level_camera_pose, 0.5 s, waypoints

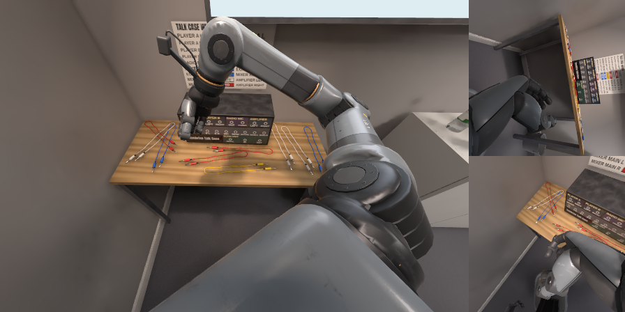R -128 282 273, -33 66 -67, -27 62 74, 19, tips 17 21 108, 26 69 109, 6 44 75, -13 40 67. L -142 702 -124, 70 -19 69, 54 -49 -68, 24, tips 16 -27 124, 25 -67 125, 6 -67 125, -14 -67 121. Base. Head -32 52. Camera 1489, 0 79 61, 100 0 0
R468571318467566433473562574019t500500500i500500500m500500500r500500500 L465676219570481569554451432024t500500500i500500500m500500500r500500500 B500500500 E500500

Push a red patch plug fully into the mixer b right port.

R460583318458547423518588544014t500504500i500498500m500499500
